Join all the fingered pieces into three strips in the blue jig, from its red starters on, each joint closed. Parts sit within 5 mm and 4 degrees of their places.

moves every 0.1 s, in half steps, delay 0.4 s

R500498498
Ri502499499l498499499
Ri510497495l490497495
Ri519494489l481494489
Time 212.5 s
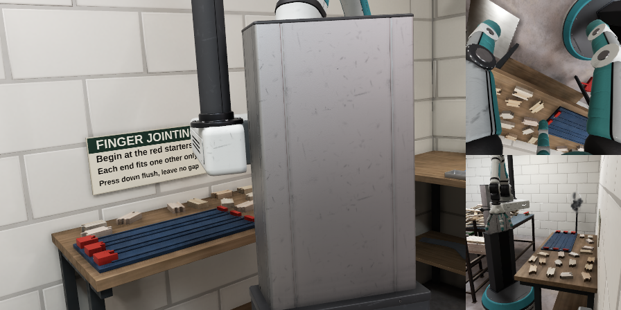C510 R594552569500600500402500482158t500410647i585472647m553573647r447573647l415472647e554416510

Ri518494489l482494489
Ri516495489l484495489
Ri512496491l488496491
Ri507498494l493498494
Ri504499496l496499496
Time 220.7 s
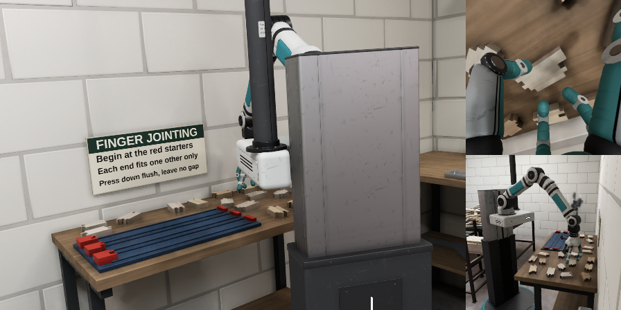C510 R511602670500600500434500575060t500462646i613463629m522531647r478531647l387463629e533468600

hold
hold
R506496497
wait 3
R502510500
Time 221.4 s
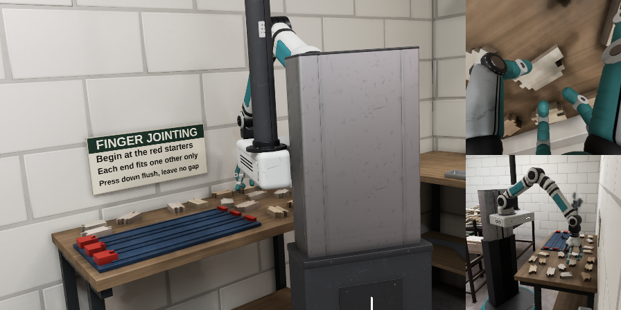C510 R511602671500600500434500575060t500462646i613463629m522531647r478531647l387463629e533469600

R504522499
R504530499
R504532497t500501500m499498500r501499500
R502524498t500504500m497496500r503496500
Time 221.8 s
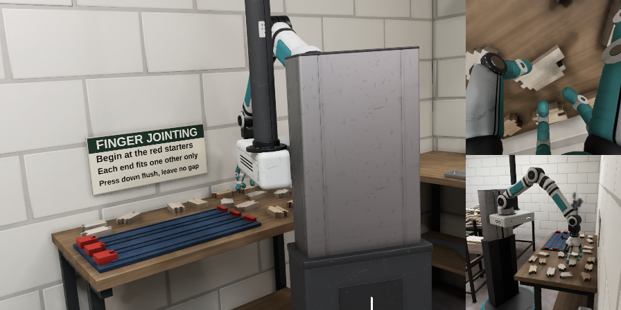C510 R511602671500600500434500575060t500462646i613463629m522531647r478531647l387463629e533468600

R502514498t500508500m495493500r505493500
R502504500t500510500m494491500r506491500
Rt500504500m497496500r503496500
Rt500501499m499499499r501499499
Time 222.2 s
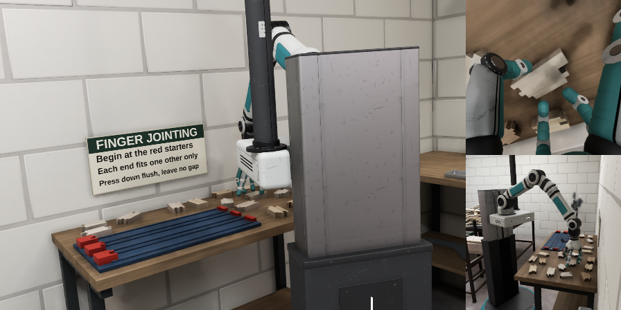C510 R511608671500600500434500575059t500462646i613463629m522530647r478531647l387463629e533472602

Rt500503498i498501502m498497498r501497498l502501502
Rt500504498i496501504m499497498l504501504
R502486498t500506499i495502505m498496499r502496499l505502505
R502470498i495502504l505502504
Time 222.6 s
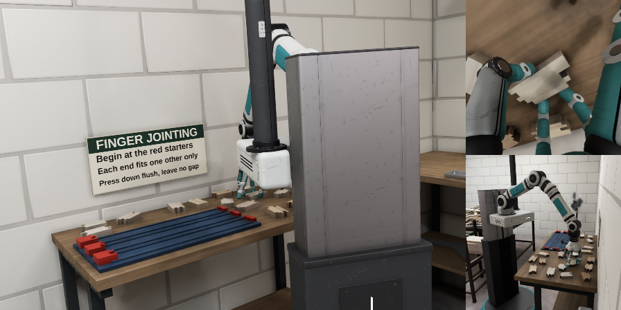C510 R511610671500600500434500575047t500467647i613463629m518526648r482526647l387463629e532474603

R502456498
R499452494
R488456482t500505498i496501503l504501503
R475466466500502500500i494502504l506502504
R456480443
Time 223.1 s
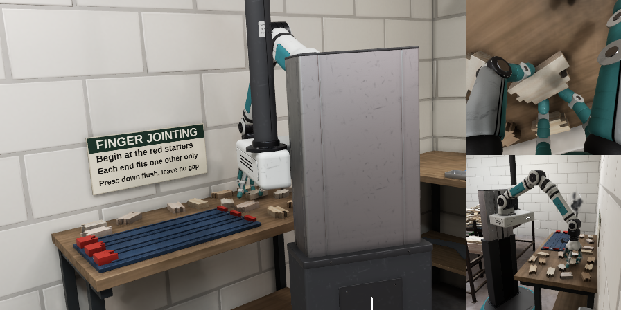C510 R511607671500600500434500575047t500468647i608465634m518525647r482525647l392465634e533472602

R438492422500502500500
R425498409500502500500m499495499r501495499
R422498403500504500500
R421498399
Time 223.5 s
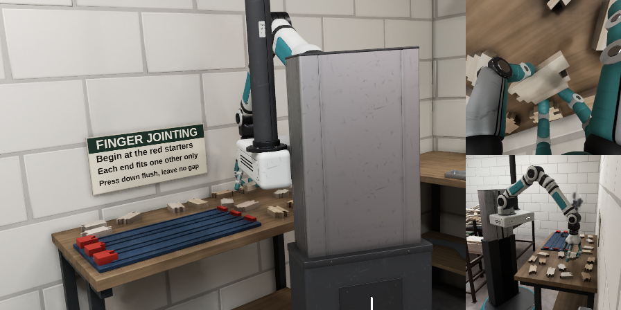C510 R508598667500600500434500575047t500468647i603467637m518525647r482525647l397467637e532465597

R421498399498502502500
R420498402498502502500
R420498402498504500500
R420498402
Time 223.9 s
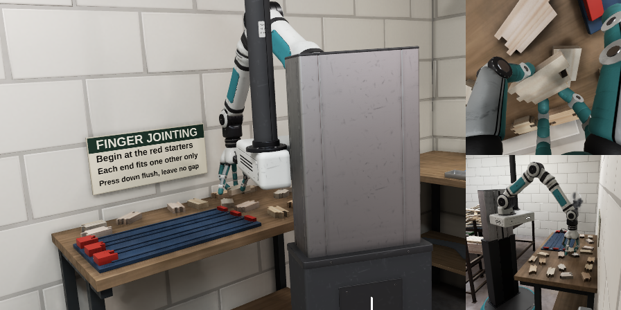C510 R492598649501600501436500577046t500468647i600468639m518525647r482525647l400468639e524458588

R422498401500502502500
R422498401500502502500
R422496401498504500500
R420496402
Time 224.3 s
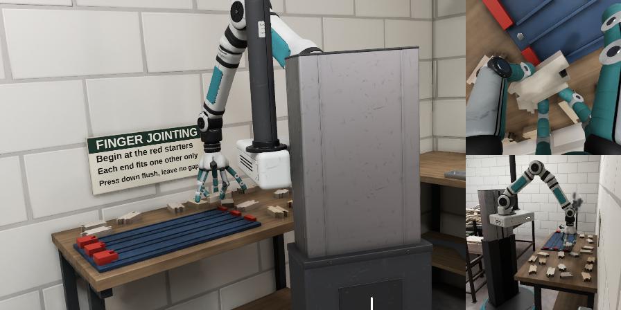C510 R474598627501600500438500578046t500468647i600468639m518525647r482525647l400468639e514455578

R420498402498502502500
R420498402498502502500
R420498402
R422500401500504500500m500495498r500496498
